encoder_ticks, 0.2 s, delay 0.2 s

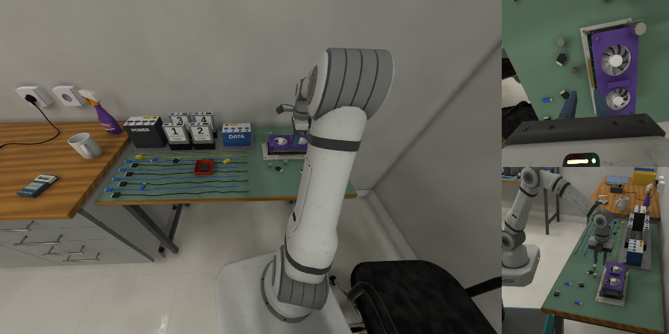R joints 23 21 97 0 62 84, 541 -209 126, 1 -1 -100, 96 -29 1, 31. Torso joints 408. Camera 2 131 590, 67 -17 -72, -24 -97 0
2314,2285,3151,2046,2750,3001,31,408

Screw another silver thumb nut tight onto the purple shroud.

2204,2224,3258,2047,2704,2513,31,408
